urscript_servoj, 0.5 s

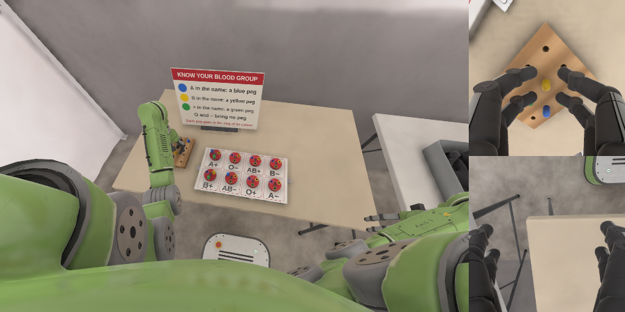R joints 60 -27 79 56 127 139 -23, 270 -527 110, 0 0 -100, 1 100 0, 126, tips 18 -74 147, 18 74 147, -18 74 147, -18 -74 147. L joints 22 2 33 77 121 146 50, 477 360 70, 0 0 -100, -66 75 0, 24, tips 18 20 147, 18 -20 146, -18 -20 146, -18 20 146. Torso joints 739. Base. Camera 97 11 770, 49 8 -87, 16 -99 0
servoj([1.0491, -0.4654, 1.3734, 0.9801, 2.2171, 2.4227, -0.3990]) # right
rq_move(0) # right
set_thumb([0.018, -0.074, 0.147]) # right
set_index([0.018, 0.074, 0.147]) # right
set_middle([-0.018, 0.074, 0.147]) # right
set_ring([-0.018, -0.074, 0.147]) # right
servoj([0.3896, 0.0364, 0.5740, 1.3446, 2.1165, 2.5544, 0.8781]) # left
rq_move(207) # left
set_thumb([0.018, 0.020, 0.147]) # left
set_index([0.018, -0.020, 0.146]) # left
set_middle([-0.018, -0.020, 0.146]) # left
set_ring([-0.018, 0.020, 0.146]) # left
set_torso([0.739])
set_base([0.000, 0.000, 0.0000])

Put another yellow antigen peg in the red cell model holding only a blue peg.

servoj([1.0493, -0.4710, 1.4001, 0.9714, 2.1995, 2.4466, -0.4168]) # right
servoj([0.3872, 0.0510, 0.5279, 1.3629, 2.1413, 2.5200, 0.9070]) # left
set_index([0.018, -0.019, 0.146]) # left
set_middle([-0.018, -0.021, 0.146]) # left
set_torso([0.731])
set_base([0.000, 0.000, -0.0001])
